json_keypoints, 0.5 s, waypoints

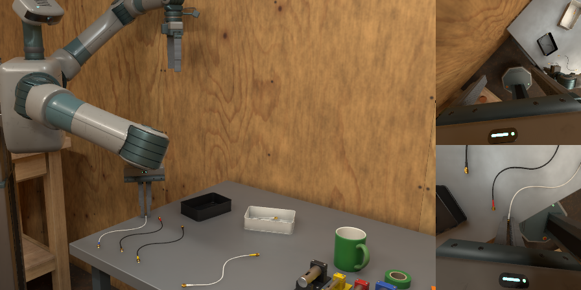R 380 -230 12, 0 0 -100, -100 9 0, 8. L 538 85 463, 0 0 -100, 0 -100 0, 128. Camera 225 -1673 625, 26 93 -25, 96 -26 1
{"right": {"points": [379.9, -229.6, 132.0, 394.2, -231.2, 12.1, 366.5, -228.5, 12.0]}, "left": {"points": [537.8, 85.0, 583.2, 538.1, 10.8, 463.3, 537.9, 158.8, 463.1]}}

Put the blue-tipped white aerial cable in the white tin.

{"right": {"points": [384.0, -230.0, 147.2, 393.3, -230.6, 27.1, 373.4, -228.7, 27.3]}, "left": {"points": [539.0, 83.9, 583.3, 538.8, 10.1, 463.2, 538.6, 158.1, 463.4]}}
